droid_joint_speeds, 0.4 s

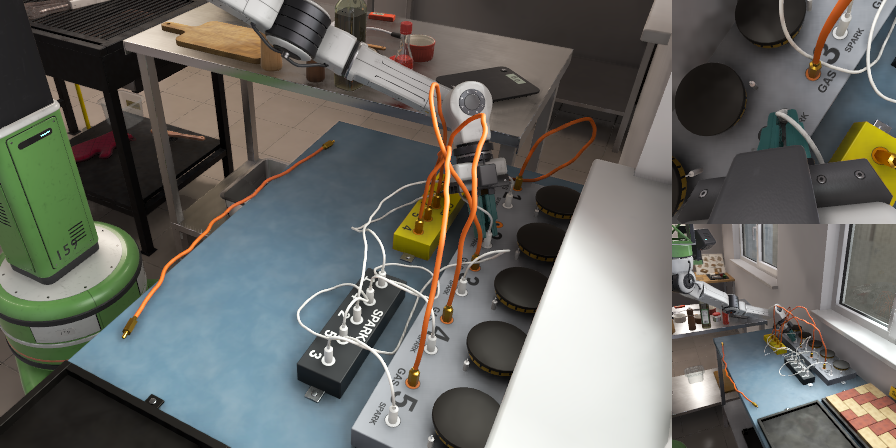R joints -41 55 66 27 -93 -56 81, 990 141 60, 42 -43 -80, -73 -68 -2, 11. Torso joints 592. Base. Camera 1152 -726 721, -37 70 -61, 88 48 1

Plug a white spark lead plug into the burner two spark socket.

[0.07, -0.02, -0.06, -0.14, -0.04, 0.03, 0.13, 1.00, -0.001, 0.000, 0.000, 0.000]
